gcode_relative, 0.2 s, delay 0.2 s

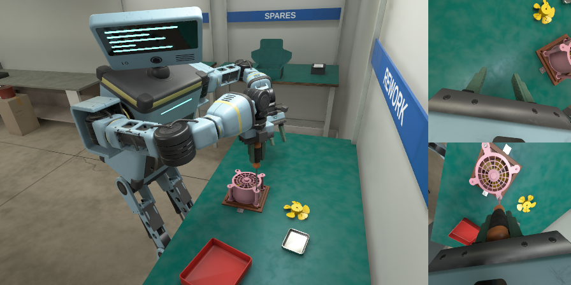R 472 30 225, 6 -4 -100, 52 86 -1, 29. L 418 340 126, 43 -22 -87, -46 -89 0, 55. Base. Camera 853 -707 751, -53 69 -49, 81 58 -6

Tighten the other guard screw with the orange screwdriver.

T1 G91 G1 X-0.2 Y-0.5 Z0.0 A0.2 B0.2 C-23.4 S0.0
